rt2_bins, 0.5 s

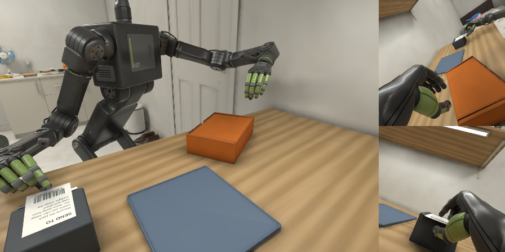R 267 -558 78, 89 1 -46, 45 -24 86, 12, tips 15 28 124, 15 66 126, 6 44 74, -10 40 66, -21 39 60. L 548 37 163, -8 -36 -93, 1 93 -36, 26, tips 15 -26 125, 21 -67 126, 4 -68 125, -12 -68 122, -27 -70 109. Base. Camera 690 -730 349, -43 82 -38, 89 45 -3

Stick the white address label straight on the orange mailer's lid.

0 131 125 127 128 128 128 226 128 130 128 128 125 128 128 128 128 128 128 128 128 128 128 128 128 128 128 128 128 185 128 128 128 128 128 128 128 128 128 128 128 128 128 128 128 128 128 128
